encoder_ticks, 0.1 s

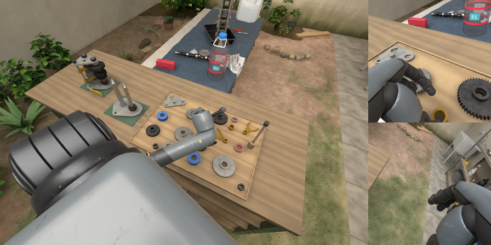R joints 5 135 -29 134 69 -17 63, 487 -381 331, 0 0 -100, 100 0 0, 96, tips 17 -13 122, 29 106 123, 6 107 125, -18 107 121. L joints -5 19 -20 100 -20 -71 109, 535 300 70, 40 -20 -90, -30 -95 8, 26, tips 17 -17 124, 26 -75 125, 6 -44 75, -13 -40 67. Torso joints 816. Base. Head 43 54. Camera 105 49 721, 43 40 -81, 68 -73 0
2107,3583,1721,3573,2838,1850,2759,96,17,-13,122,29,106,123,6,107,125,-18,107,121,1994,2262,1826,3190,1817,1245,3289,26,17,-17,124,26,-75,125,6,-44,75,-13,-40,67,816,0,0,2048,2538,2661

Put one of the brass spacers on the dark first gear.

2107,3584,1720,3573,2838,1851,2759,96,17,-13,122,29,106,124,6,107,125,-18,107,121,1999,2258,1823,3171,1812,1259,3297,25,17,-17,124,26,-75,125,6,-44,75,-13,-40,67,816,0,0,2048,2538,2661
